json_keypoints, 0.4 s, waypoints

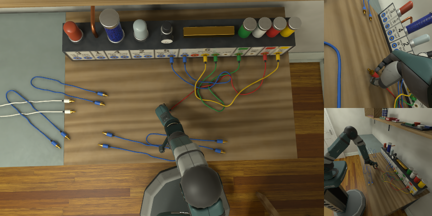R 511 235 16, 23 -15 -96, 69 72 5, 12, tips 15 28 124, 16 65 125, 6 44 74. Base. Camera 366 235 1276, 13 2 -99, 19 -98 1
{"arm": {"points": [483.3, 253.3, 131.0, 500.5, 223.4, 15.0, 522.3, 246.3, 16.6], "thumb": [14.6, 28.0, 124.0], "index": [15.6, 65.5, 125.2], "middle": [6.2, 43.8, 74.2]}, "base": [0.0, 0.0, 0.000]}

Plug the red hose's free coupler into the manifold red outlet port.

{"arm": {"points": [483.4, 253.1, 128.5, 504.6, 227.4, 12.8, 518.4, 241.9, 13.8], "thumb": [16.4, 43.9, 119.8], "index": [17.2, 50.8, 120.8], "middle": [6.2, 43.8, 71.2]}}
